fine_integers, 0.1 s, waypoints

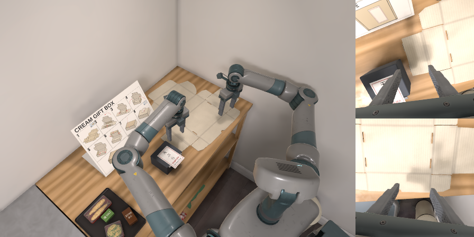R 589 -417 108, 2 3 -100, 3 -100 -3, 80. L 625 -92 110, 2 -1 -100, 3 -100 1, 71. Base. Camera 9 372 1182, 50 -39 -77, -61 -79 0
58885,-41741,10805,-31159,-391,-301,7972,62515,-9221,10954,31355,427,320,7050,0,0,0

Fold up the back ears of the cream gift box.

65387,-44054,9414,-30989,-938,-1113,6369,66395,-10978,9602,31151,969,1104,6395,73,12,-7
